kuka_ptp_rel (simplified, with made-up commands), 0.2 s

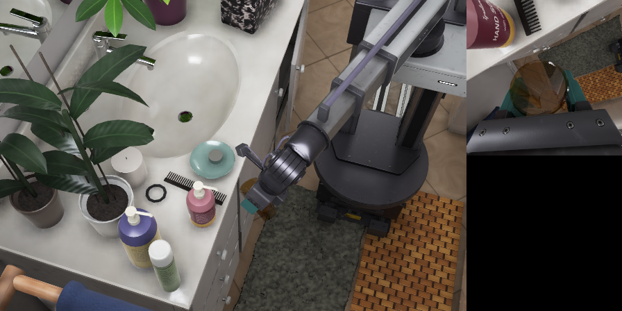R joints 20 108 108 -20 -82 89, 632 -273 76, 1 -36 -93, -95 28 -12, 53. Torso joints 557. Base. Camera 1242 -103 1257, -51 -19 -84, -31 95 -2

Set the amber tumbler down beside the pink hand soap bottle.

PTP_REL {A1 -1.90, A2 5.7, A3 5.6, A4 -5.91, A5 1.75, A6 -2.18}
GRIP(43.1)
